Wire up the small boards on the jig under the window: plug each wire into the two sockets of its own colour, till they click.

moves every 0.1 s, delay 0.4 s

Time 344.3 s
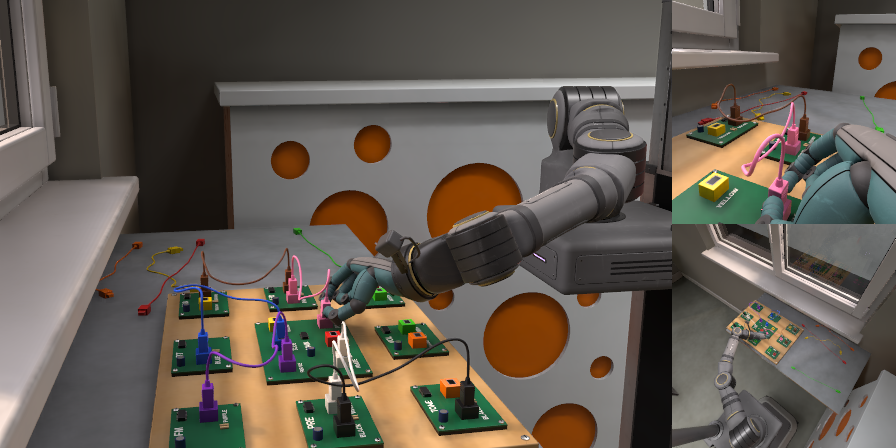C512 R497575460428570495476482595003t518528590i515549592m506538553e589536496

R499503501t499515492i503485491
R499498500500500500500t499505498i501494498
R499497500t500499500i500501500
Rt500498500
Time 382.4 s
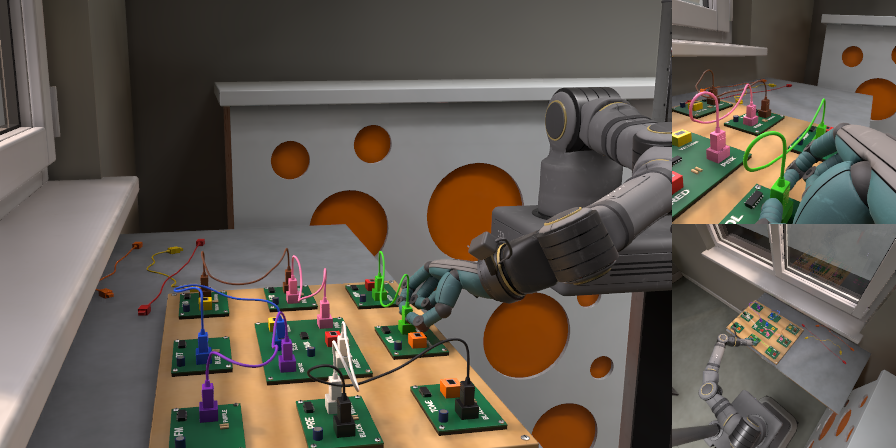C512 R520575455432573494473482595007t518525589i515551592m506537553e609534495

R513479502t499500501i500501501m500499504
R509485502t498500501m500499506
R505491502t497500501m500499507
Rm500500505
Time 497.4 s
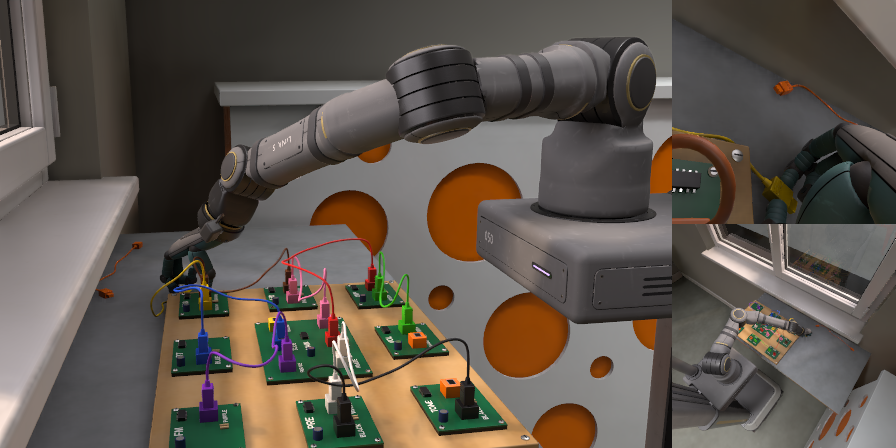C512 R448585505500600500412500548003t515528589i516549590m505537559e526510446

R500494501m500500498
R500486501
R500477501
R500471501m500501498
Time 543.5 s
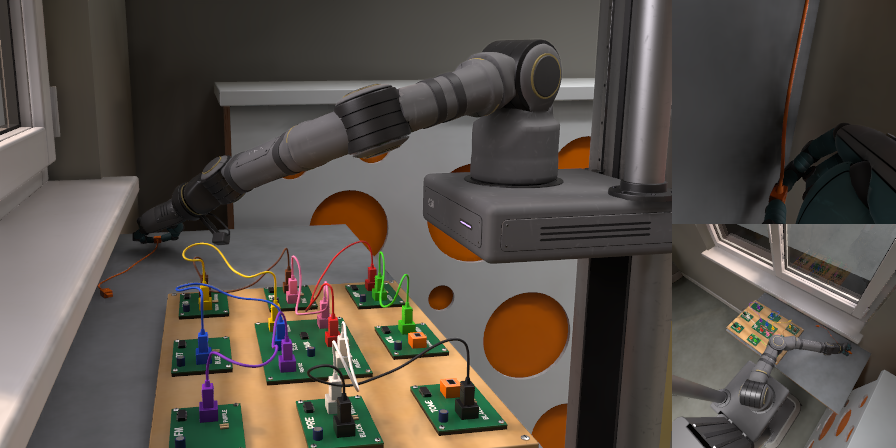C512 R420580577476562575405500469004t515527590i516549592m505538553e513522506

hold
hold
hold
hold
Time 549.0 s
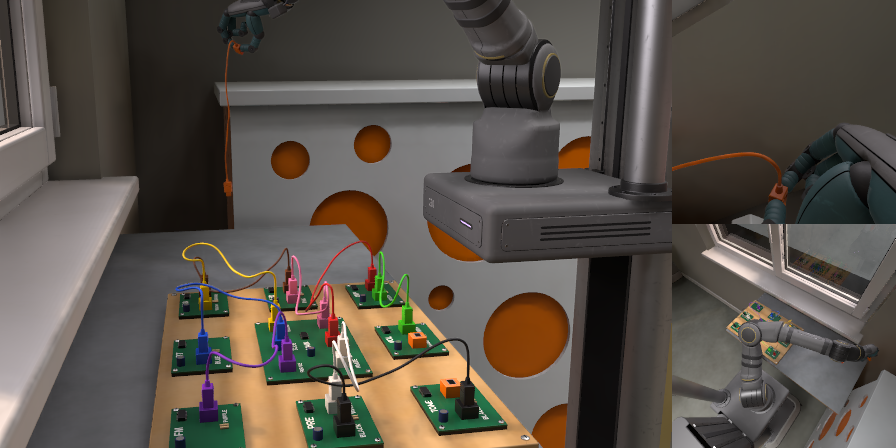C512 R456497595479590539411466531004t515527590i515549592m505538553e533463506

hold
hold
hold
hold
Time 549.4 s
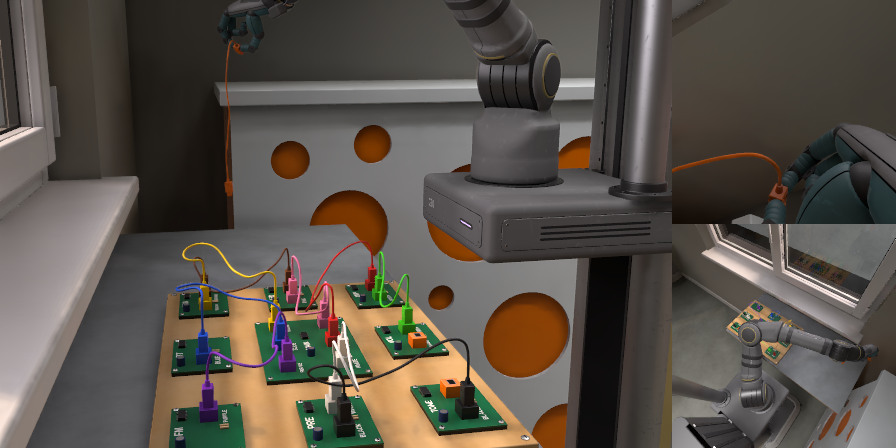C512 R456497595479590539411466531004t515527590i515549592m505538553e533463506

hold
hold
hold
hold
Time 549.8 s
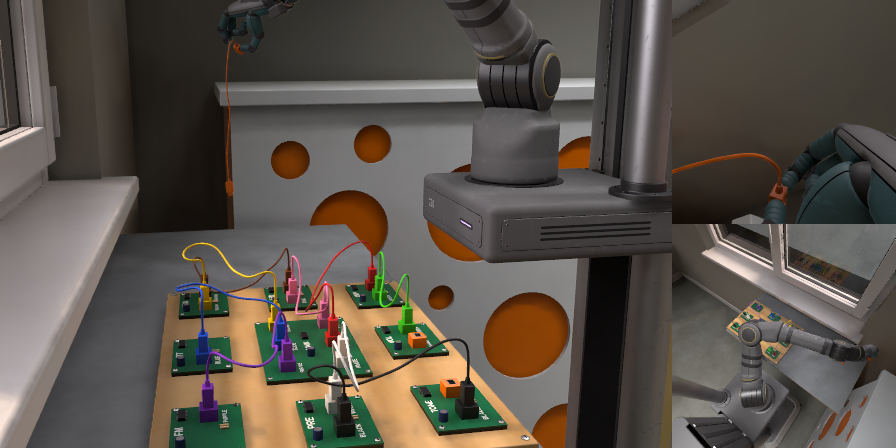C512 R456497595479590539411466531004t515527590i515549592m505538553e533463506

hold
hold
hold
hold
Rt500504498i501497498
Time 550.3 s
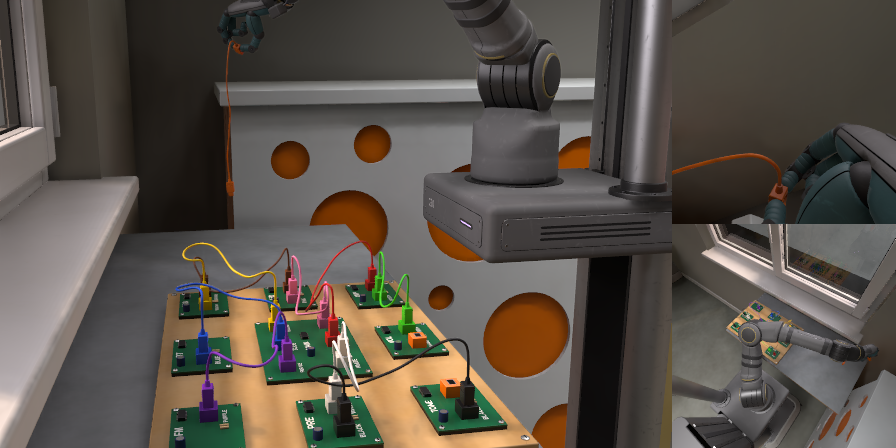C512 R456498595479590539411466531004t515527590i515549592m505538553e533463506

hold
hold
hold
hold
hold
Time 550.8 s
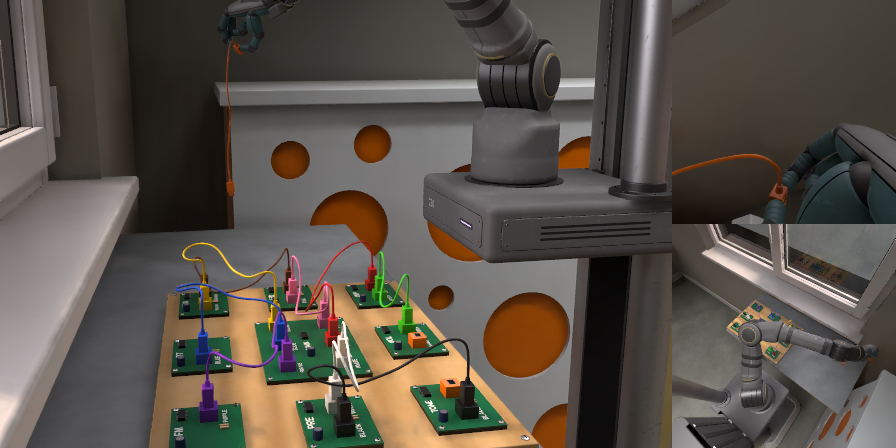C512 R456497595479590539411466531004t515527590i515549591m505538554e533463506

hold
hold
hold
hold
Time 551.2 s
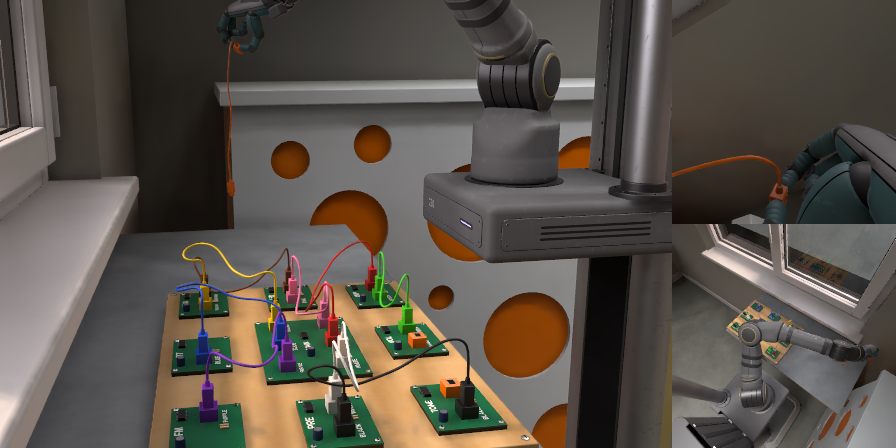C512 R456497595479590539411466531003t514527590i516549591m505538554e533463506

hold
hold
hold
B498503500
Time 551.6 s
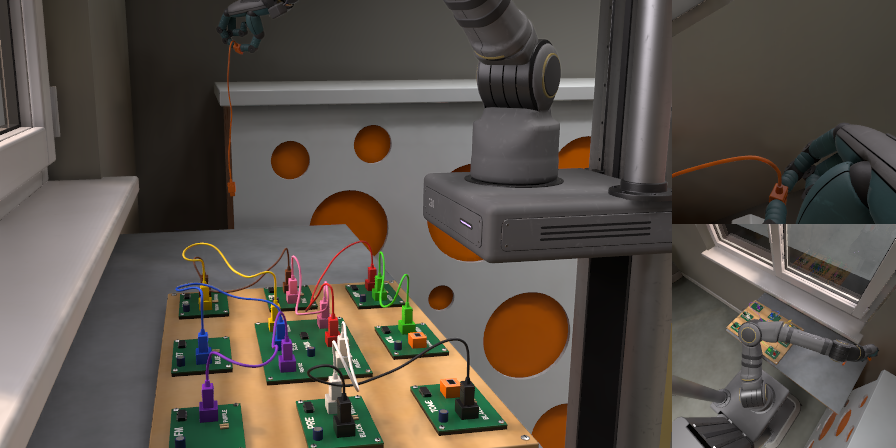C512 R456497595479590539411466531003t514527590i516549591m505538554e533463506

B493510500
B487520500
B481529500
B475538500
B469545500
B465552500
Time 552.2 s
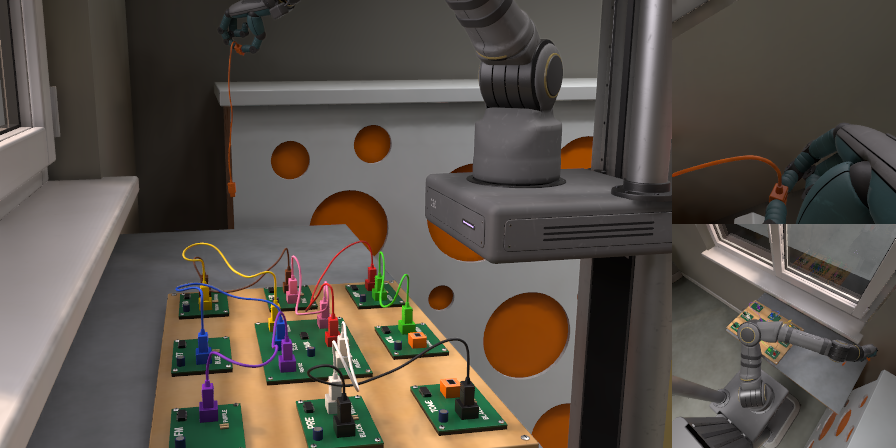C512 R457498594479590539411466531003t514527590i516549591m505538554e534463505

B462557499
B461560499
B460561500
B460561500
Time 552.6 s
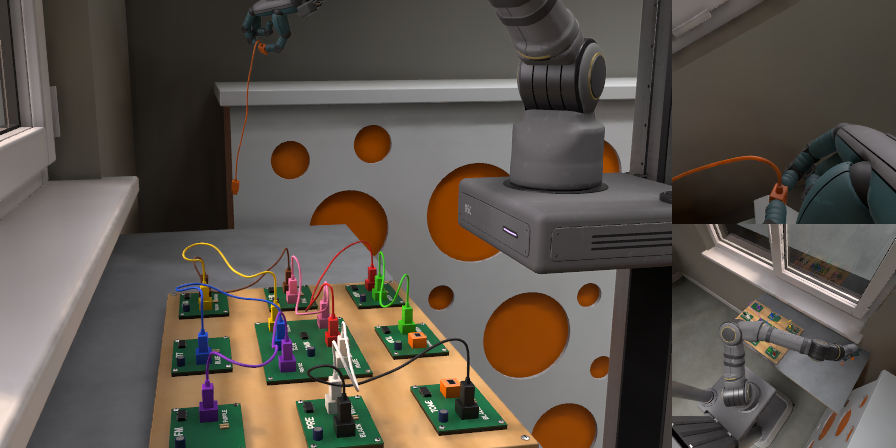C512 R470498580479590539411466531003t514527590i516549591m505538554e546463493

B460559500
B462556499
B466551500
B471545500
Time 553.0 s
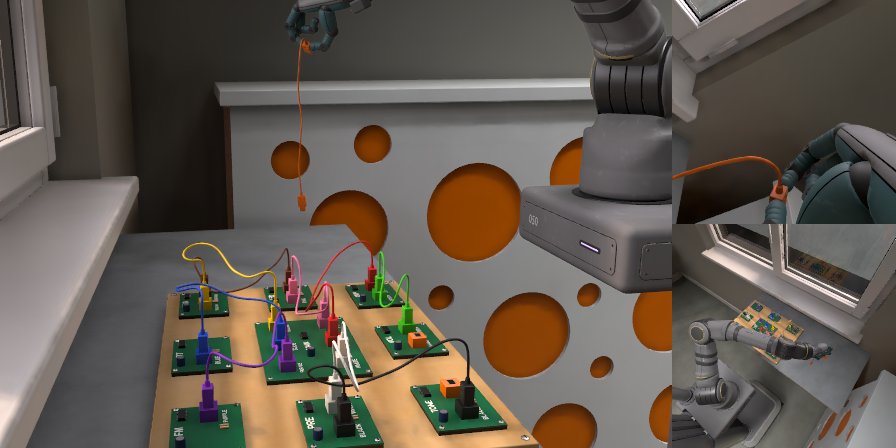C512 R491498560479590539411466531003t514527590i516549591m505538554e565463474

B476536500
B481528500
B488518500
B494509500
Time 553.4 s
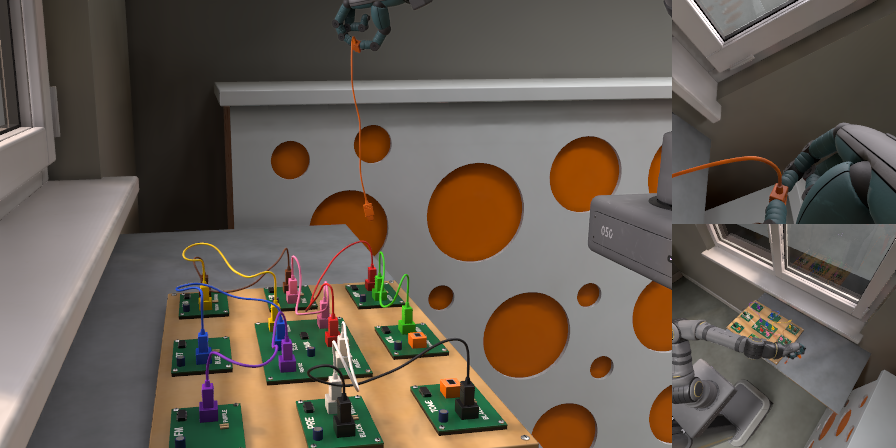C512 R509497541479589540412466531003t514527590i516549591m505538554e584463454

B499507500
B500515500
B501529500
B500542500
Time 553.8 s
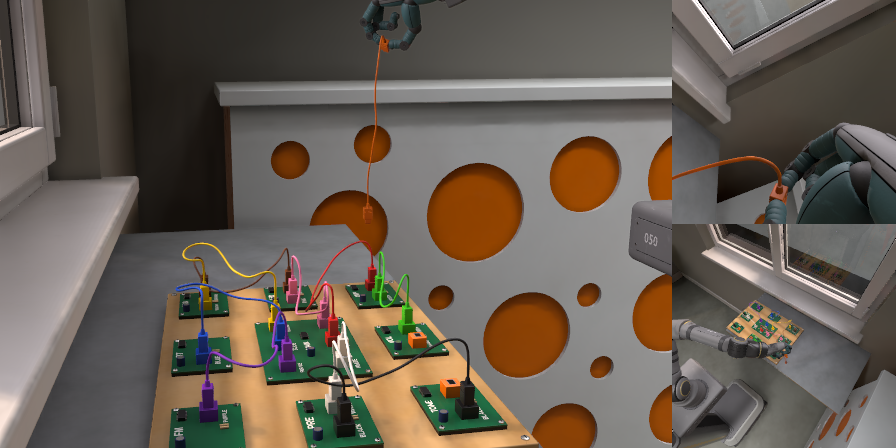C512 R518497533479589540412465531003t514527590i516549591m505538554e594463444

B500553500
B500561500
B500567499
B500570499
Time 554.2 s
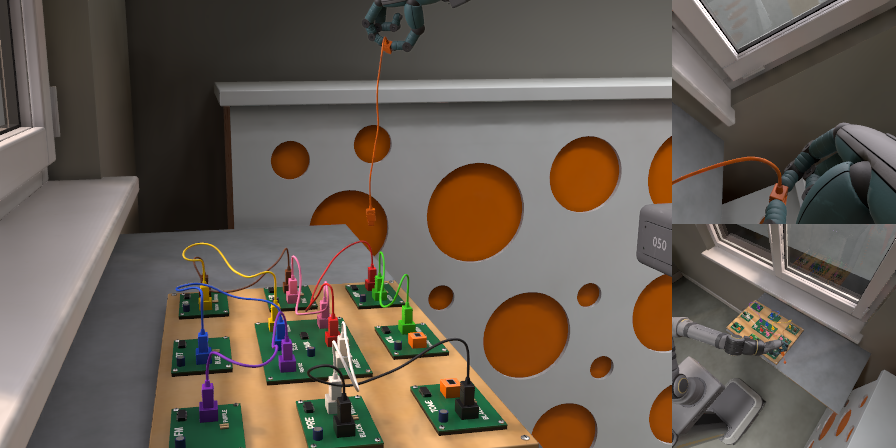C512 R519498526479590539411466532003t514527590i516549591m505538554e596463439

R500500500 B500571500
B500569500
B500565500
B500558500
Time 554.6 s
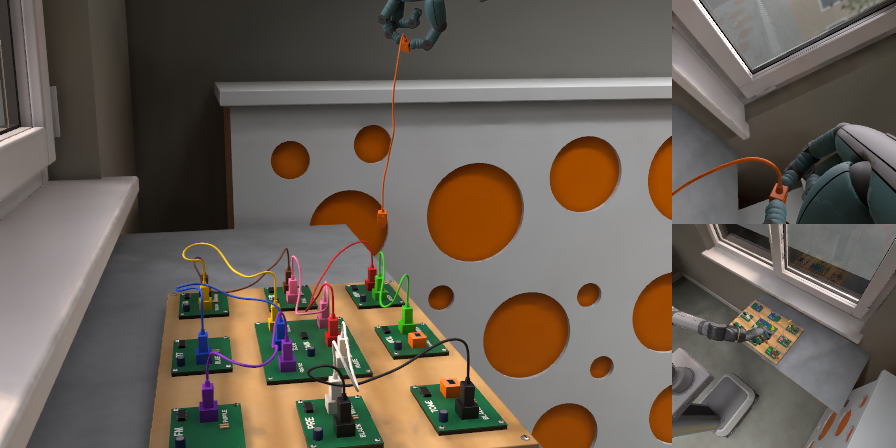C512 R524498502479590539412466532003t514527590i516549591m505538554e600463416

B500549500
B500537500
B500525500
B500512500
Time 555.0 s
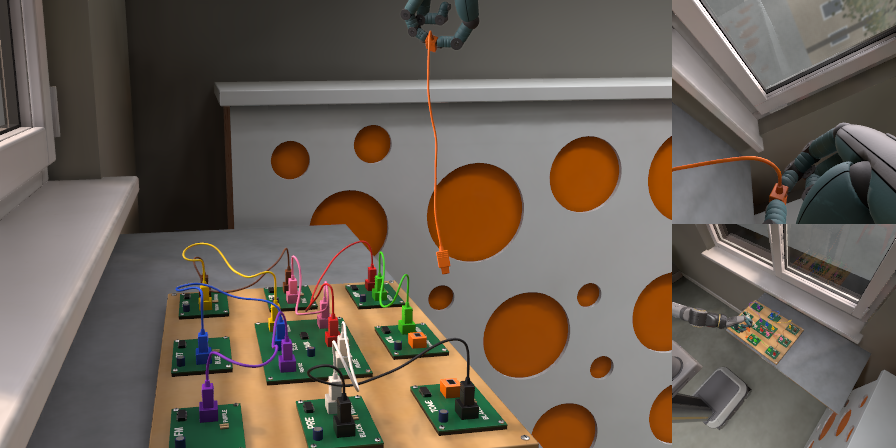C512 R529497475479589540412466532003t514527590i516549591m505538554e605463389

hold
hold
hold
hold
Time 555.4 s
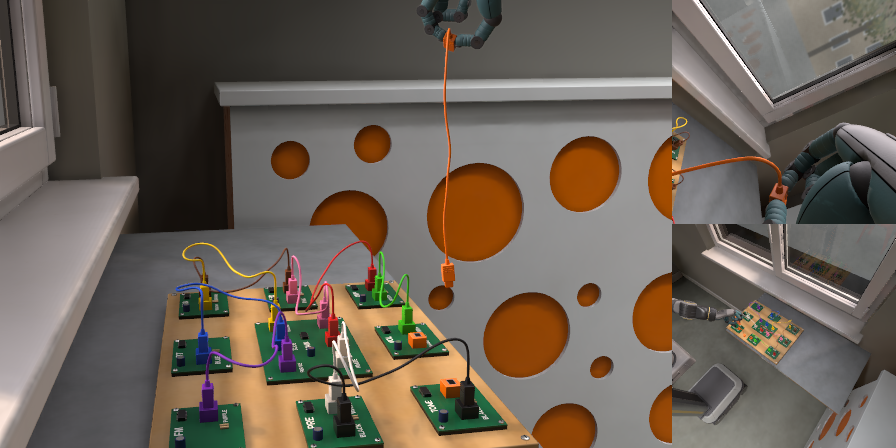C512 R532497462479589540412466532003t514527590i516549591m505538554e608463374

hold
Rt501504498i500498499
hold
hold
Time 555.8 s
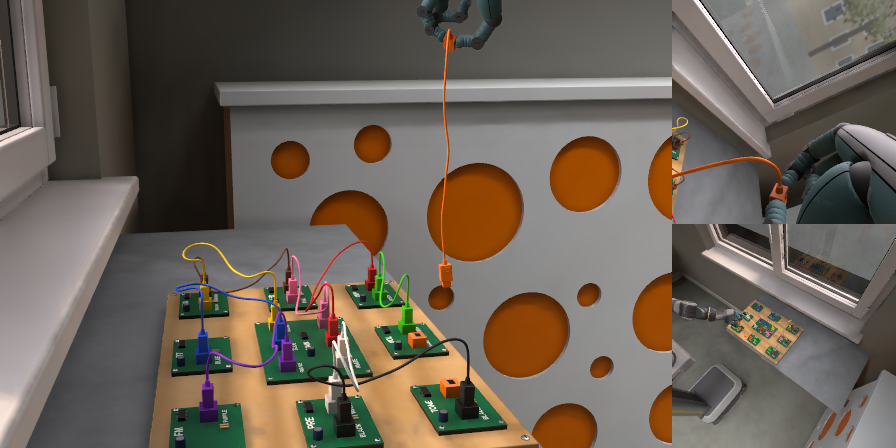C512 R532498462479590539412466532003t514527590i516549591m505538554e609463373

Ri500496499
hold
hold
hold
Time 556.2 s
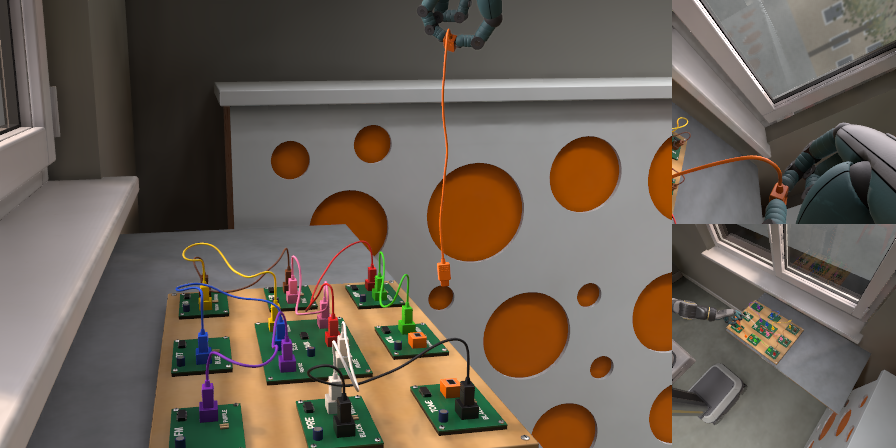C512 R532498462479590539412466532003t515528590i515549591m505538554e609463373

hold
hold
hold
hold
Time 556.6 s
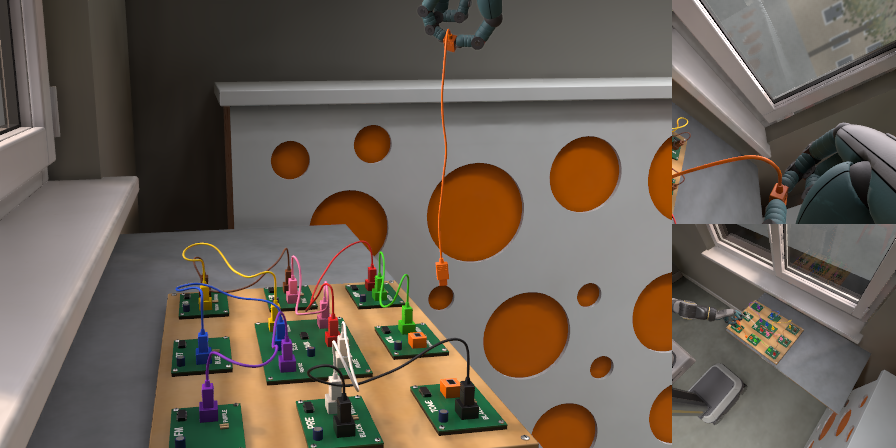C512 R532498462479590539412466532003t515527590i515549592m505538554e609463373

hold
hold
R497500509
R494500518
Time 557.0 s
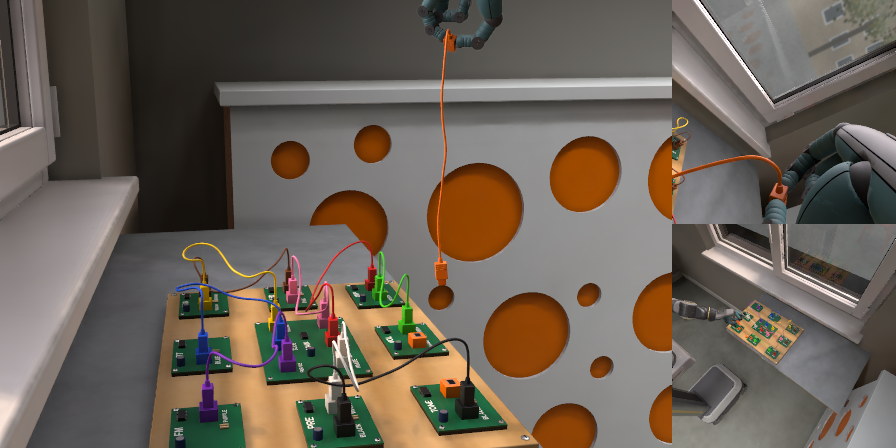C512 R532498462479590539412466532004t515527590i515549592m505538554e609463373

R490501530
R487501538
R484502542
R482503543
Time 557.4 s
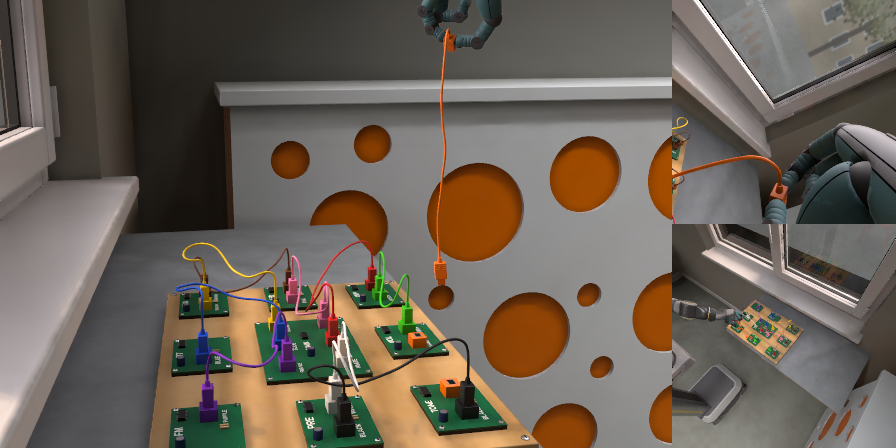C512 R531498463479590539412466532004t515527590i515549592m505538554e609463373

R479505540t501505498
R476507536t501506497i501495498
R474508530t501507497i501494498m500500499
R472510526t501508496i501493497
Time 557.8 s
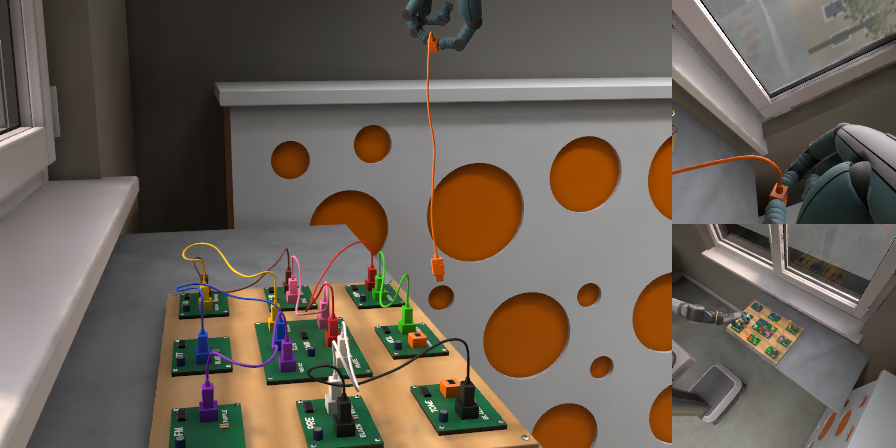C512 R528498474480590539411466532004t515527590i515549592m505538554e603462381

R471511522t501509496
R471512519t502510496i502492496
R471513518
R472513516t501507497i501494497
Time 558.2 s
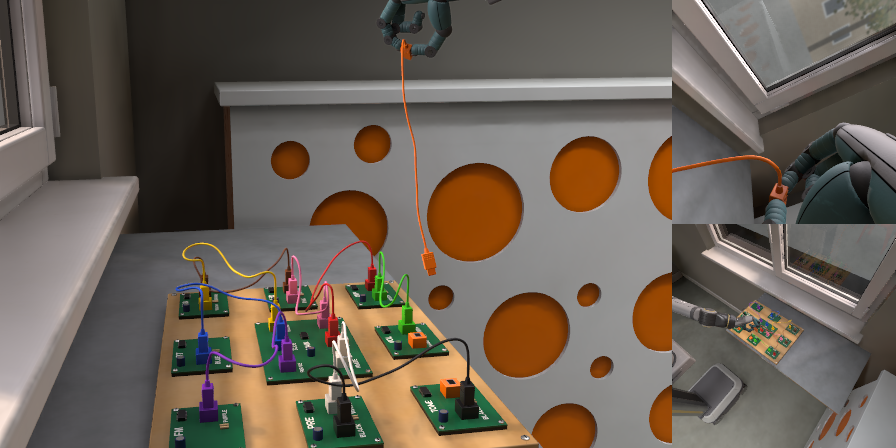C512 R521500484480590539411466532003t515527590i515549592m505538553e596465392

R476515514t501504498i500497499
R480517512
R485519509
R490519507i500496498m500500501
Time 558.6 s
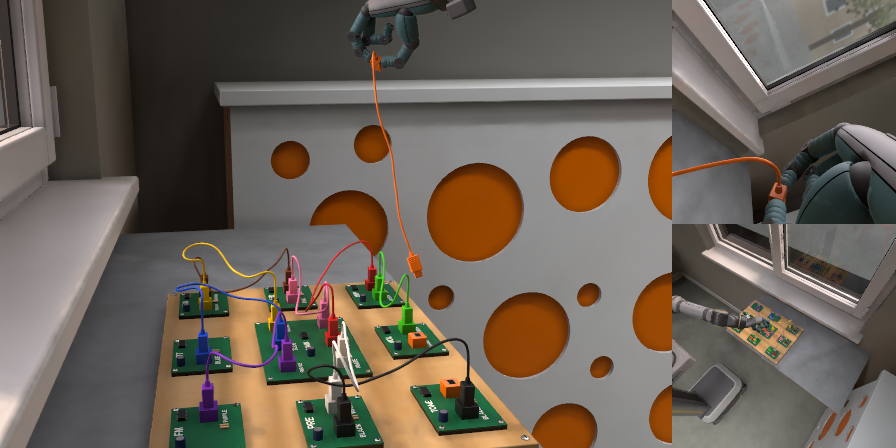C512 R512504490480590539411466532003t515528590i516549592m505538553e590471400

R493518504
R495517503
hold
R498507501
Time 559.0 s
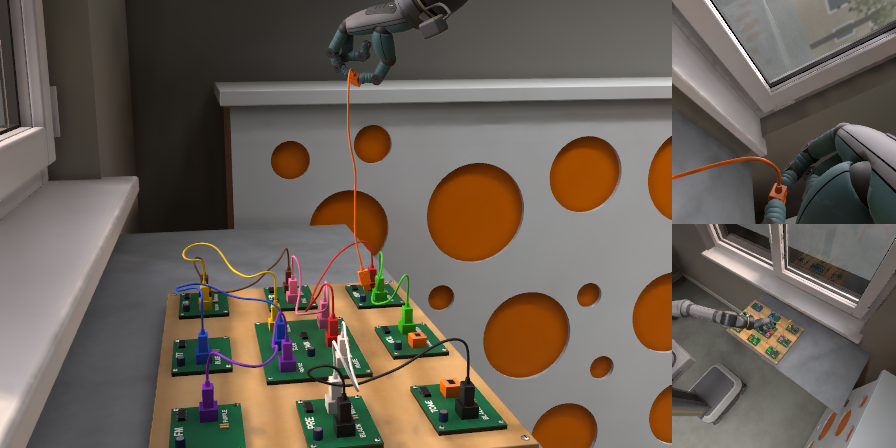C512 R506509494480590539411466532003t515528590i516549592m505538553e586477406

hold
hold
hold
hold
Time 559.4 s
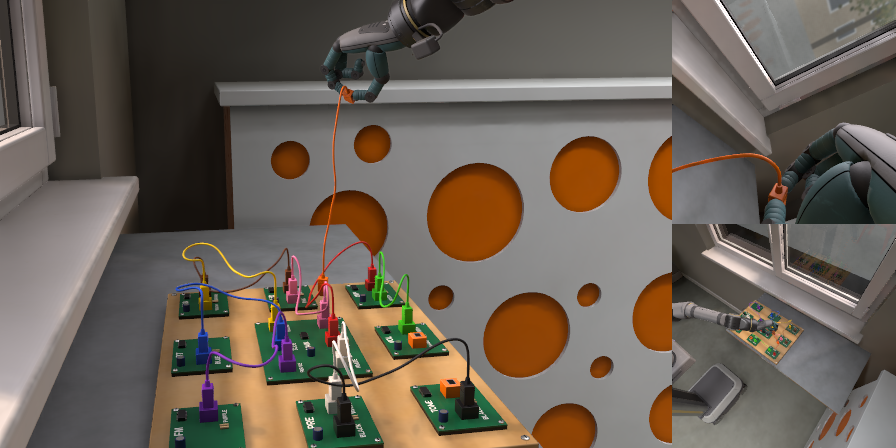C512 R504514495479590539412466532003t515527590i515549592m505538553e585479408

hold
hold
hold
hold
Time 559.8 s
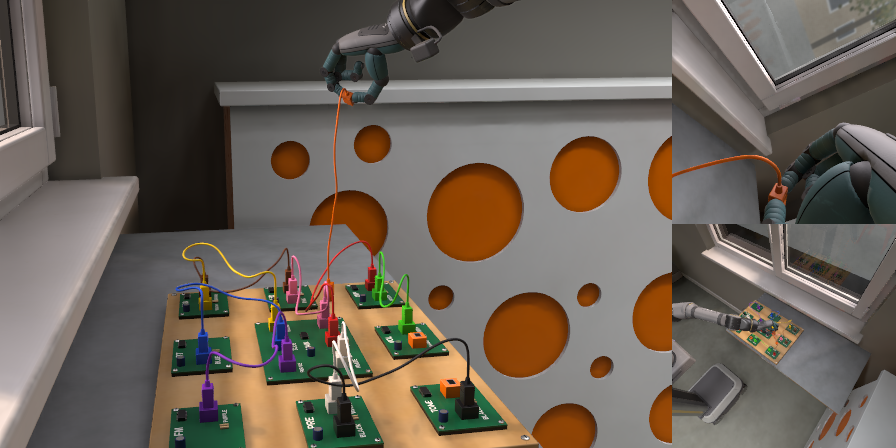C512 R504514495479590539412466532003t515527590i515549592m505538553e585479408

hold
hold
hold
hold
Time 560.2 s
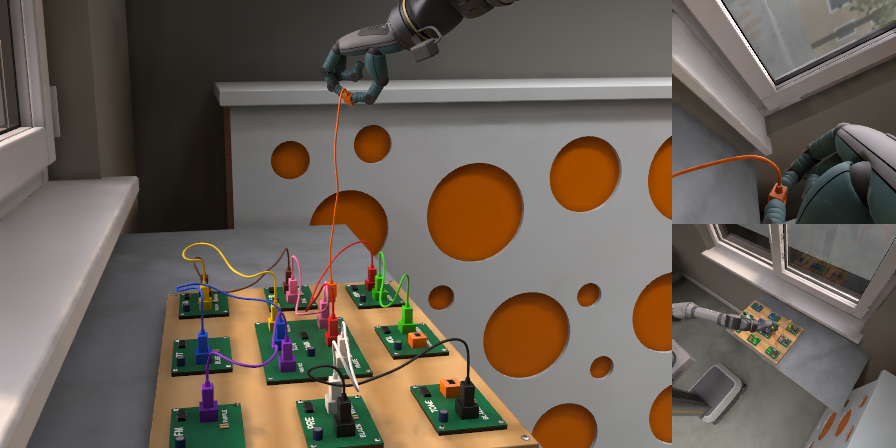C512 R504514495479590539412466532003t515527590i515549592m505538553e585479408

hold
hold
hold
hold
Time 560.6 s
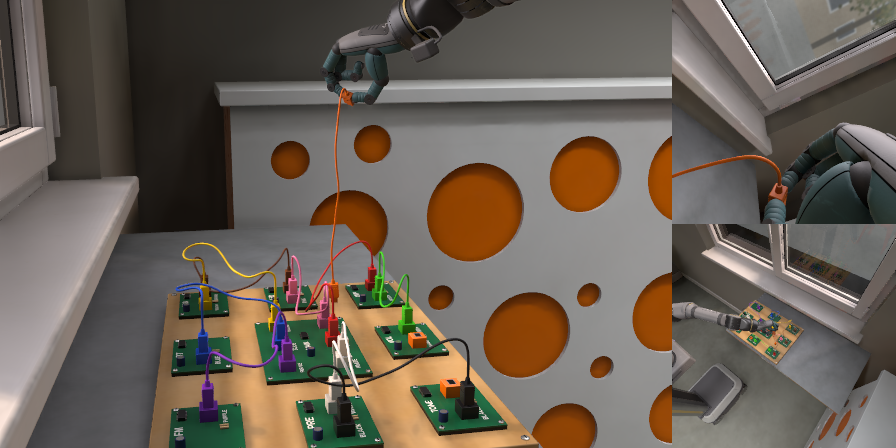C512 R504514495479590539412466532003t515527590i515549592m505538553e585479408

hold
R504500498
R508501496
R513503493
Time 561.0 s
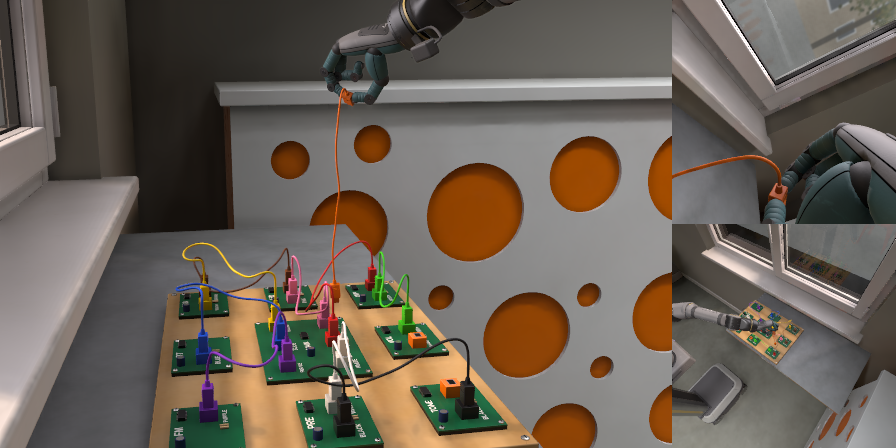C512 R504514495479590539412466532003t515527590i515549592m505538553e585479408

R515505490498501501500
R516509482496504503500e506490477
R516513474493506505500e508489471
R516516467490508506500e510489466
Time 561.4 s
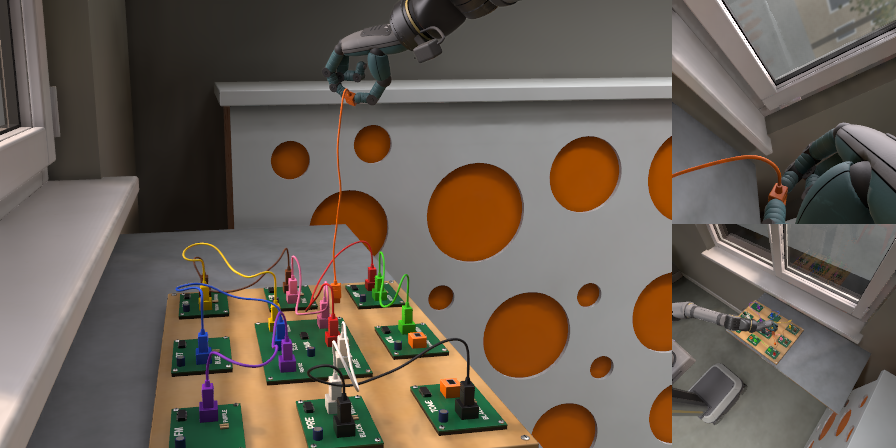C512 R505514494479590539412466532003t515527590i515549592m505538553e585479407

R516517464489509507500
R516519463488511508500
R516520462487512509500
R515523463485513510500
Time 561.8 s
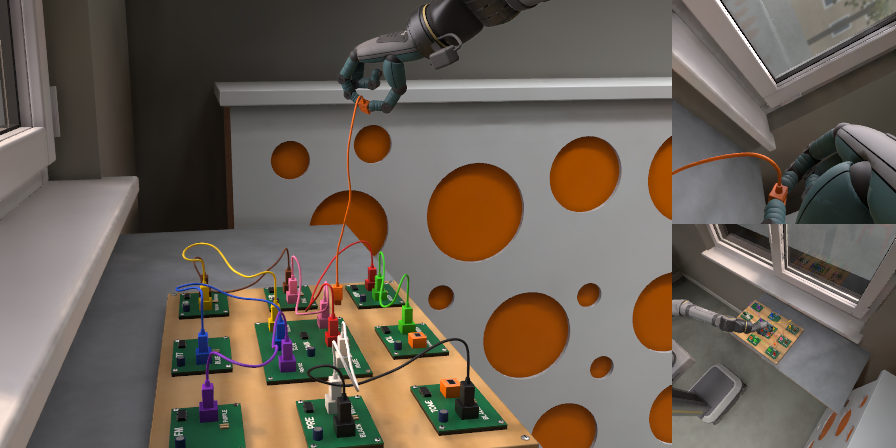C512 R510517489478590537414464536003t515527590i515549592m505538553e587476401

R514525465484514511500
R512527467482514512500
R511528469482515512500e508501478
R510528470482515512500
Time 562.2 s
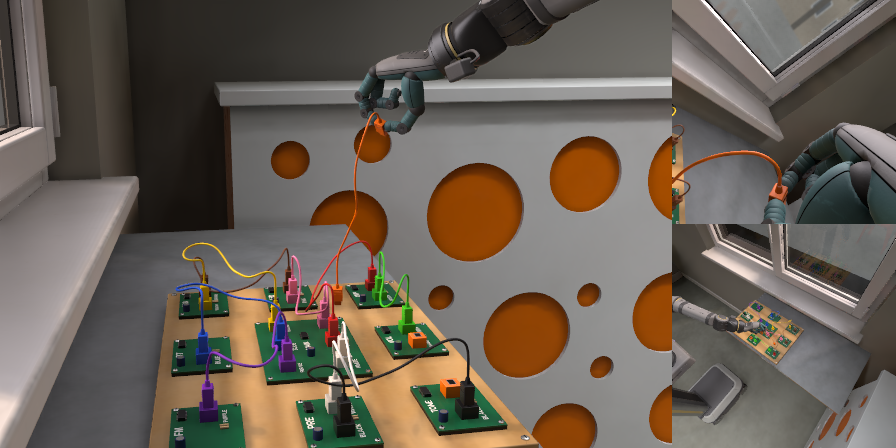C512 R514523477473592528422462550003t515527590i515549592m505538553e591472392

R510528471482515512500
R509529472482515513500
R509530472482515513500
R508533473482516513500
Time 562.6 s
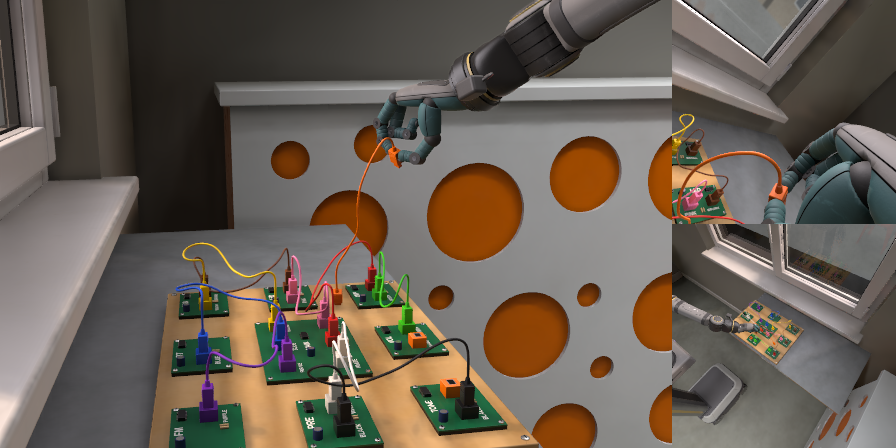C512 R518531467465592516435464567003t515527590i515549592m505538553e595470385

R507535474482516512500
R506537476482515512500e499521481
R506539477482515512500
R505538480484513511500
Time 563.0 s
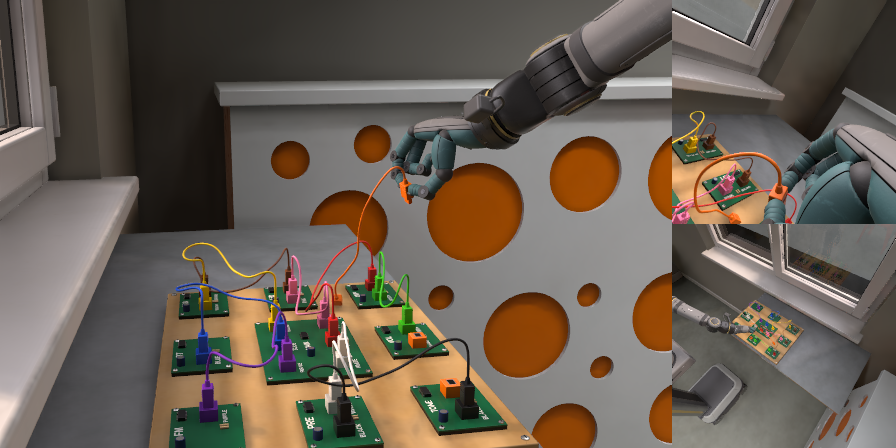C512 R520539458454589505451470582003t515527590i515549592m505538553e596472378

R505537483486512510500
R503535487489509508500
R502533491492507505500
R501531495495504503500
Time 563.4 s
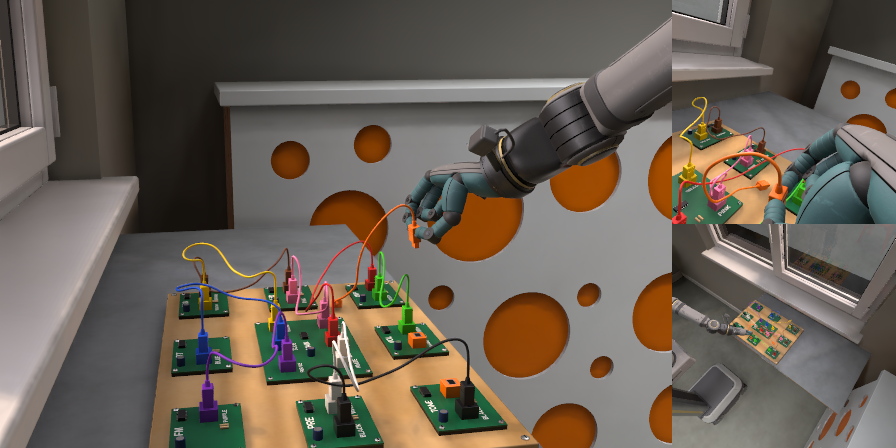C512 R522550450443582497469482593003t515527590i515549592m505538553e596478372

R501528498497503502500
R500526500498502502500e494526495
R500523500e495524496
R500517501e497519496
